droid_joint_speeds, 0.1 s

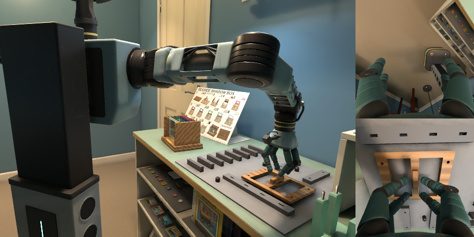R joints 78 120 -100 105 91 -69 -66, 228 -589 888, 0 0 -100, 63 78 0, 23, tips 19 -19 131, 19 19 131, -19 19 131, -19 -19 131. L joints -3 104 21 106 109 -103 111, 385 420 1133, 0 0 -100, 0 -100 0, 112, tips 19 66 131, 19 -66 131, -19 -66 131, -19 66 131. Torso joints 713. Base. Camera -537 -507 1203, 92 33 -21, 34 -94 2

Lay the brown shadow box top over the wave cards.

[0.00, 0.01, 0.01, -0.03, 0.01, -0.01, -0.03, 0.79, 0.000, 0.000, 0.000, 0.000, 0.000, 0.000, 0.000, 0.000, 0.000, 0.000, 0.000, 0.000, 0.00, 0.00, 0.00, 0.00, 0.00, 0.00, 0.00, 0.00, 0.000, 0.000, 0.000, 0.000, 0.000, 0.000, 0.000, 0.000, 0.000, 0.000, 0.000, 0.000, 0.000, 0.000, 0.000, 0.00]
